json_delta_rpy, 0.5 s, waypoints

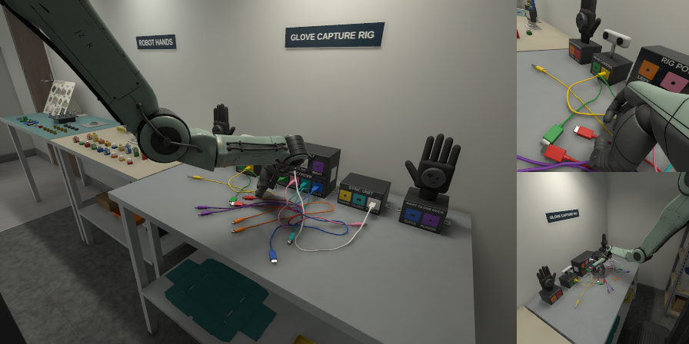R 597 -79 31, -18 34 -92, 86 51 2, 14, tips 22 33 128, 23 80 130, 8 52 90, -13 48 79. Base. Camera -70 -559 467, 74 53 -40, 59 -81 1

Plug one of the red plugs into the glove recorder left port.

{"arm": {"position": {"x": -13.5, "y": 21.2, "z": -27.5}, "rotation": {"roll": 0.1, "pitch": 0.1, "yaw": 0.5}, "thumb": {"thumb_x": 0.1, "thumb_y": -0.4, "thumb_z": 0.0}, "index": {"index_x": 0.0, "index_y": -0.1, "index_z": 0.0}, "middle": {"middle_x": 0.0, "middle_y": 0.0, "middle_z": 0.1}, "ring": {"ring_x": 0.0, "ring_y": 0.0, "ring_z": 0.1}}, "base": {"forward": 0.2, "left": 0.0, "turn_left": 0.0}}
